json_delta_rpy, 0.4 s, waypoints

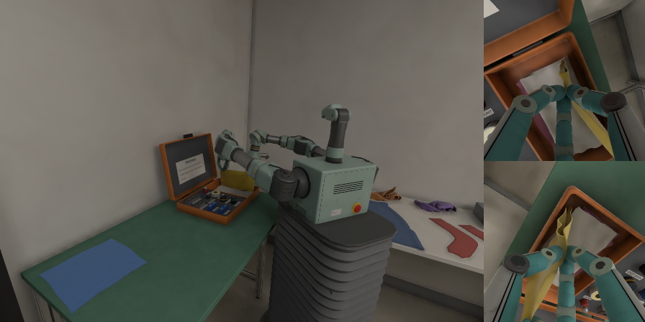R 611 77 146, 3 11 -99, -69 72 6, 0, tips 0 -11 147, 6 3 149, -4 6 149. L 719 226 152, 30 -2 -95, 69 -69 23, 0, tips 0 12 147, 6 -3 148, -4 -3 148. Base. Camera -606 675 622, 88 -38 -28, -39 -92 4

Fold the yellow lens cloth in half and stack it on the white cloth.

{"right": {"position": {"x": -5.1, "y": 5.3, "z": -0.5}, "rotation": {"roll": 0.1, "pitch": -0.1, "yaw": -0.5}, "grip": 0.14, "thumb": {"thumb_x": 0.0, "thumb_y": 17.9, "thumb_z": -9.9}, "index": {"index_x": -26.4, "index_y": -14.6, "index_z": -18.9}, "middle": {"middle_x": 23.7, "middle_y": -17.4, "middle_z": -18.6}}, "left": {"position": {"x": 1.0, "y": 0.6, "z": -2.7}, "rotation": {"roll": -0.4, "pitch": -0.2, "yaw": -0.5}, "grip": 0.11, "thumb": {"thumb_x": 0.0, "thumb_y": -17.9, "thumb_z": -9.6}, "index": {"index_x": -23.4, "index_y": 13.6, "index_z": -16.7}, "middle": {"middle_x": 22.9, "middle_y": 13.7, "middle_z": -17.6}}, "base": {"forward": -0.3, "left": 0.2, "turn_left": 0.0}}
